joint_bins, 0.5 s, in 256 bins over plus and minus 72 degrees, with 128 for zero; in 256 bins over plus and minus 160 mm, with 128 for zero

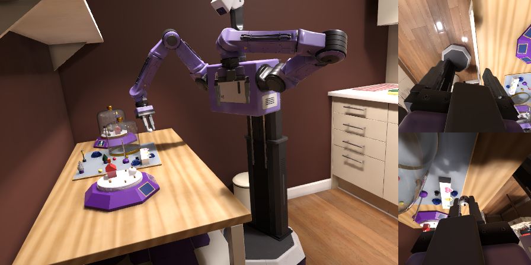R joints 147 3 -31 116 64 -64 47, 408 -342 134, 3 42 -91, -100 7 0, 22. L joints 149 68 57 128 79 119 -120, 360 250 303, 0 0 -100, 71 -71 0, 94. Torso joints 759. Base. Camera 1094 992 459, -59 -77 -24, -78 62 -10

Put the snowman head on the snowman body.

118 117 149 107 112 110 112 1 128 128 128 128 128 128 128 255 128 128 128 128
